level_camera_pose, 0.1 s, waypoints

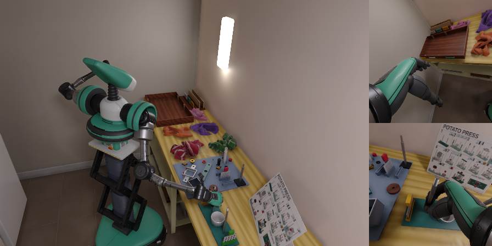R 208 1112 995, -5 90 43, 100 1 8, 15, tips 15 32 125, 24 62 125, 6 62 125, -10 43 56, -22 42 51. L -469 794 1834, 0 100 0, -50 0 -87, 96, tips 15 12 123, 21 -106 124, 4 -106 125, -13 -107 122, -28 -104 102. Base. Camera 2044, 2 52 86, 100 -4 0
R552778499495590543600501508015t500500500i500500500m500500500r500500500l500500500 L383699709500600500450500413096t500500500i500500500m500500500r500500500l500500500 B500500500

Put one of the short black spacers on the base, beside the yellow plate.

R552785499497590544600500507000t501509497i500496500m500496498r500499500
